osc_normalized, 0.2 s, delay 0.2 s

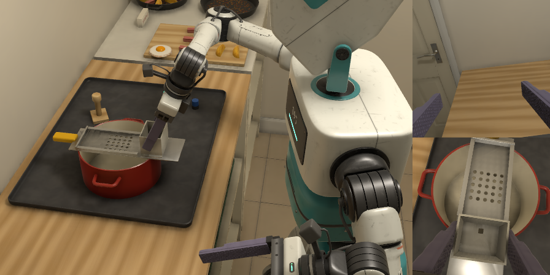R 474 -197 150, 41 -10 -91, -23 -97 0, 71. L 369 408 308, 93 -15 -33, -16 -99 -2, 128. Base. Camera 392 948 1054, -4 -78 -62, -100 6 0

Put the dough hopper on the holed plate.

[0.040, -0.010, -0.001, 0.000, 0.000, 0.000, 0.04, 0.000, 0.000, 0.000, 0.000, 0.000, 0.000, -1.00, 0.000, 0.000, 0.000]
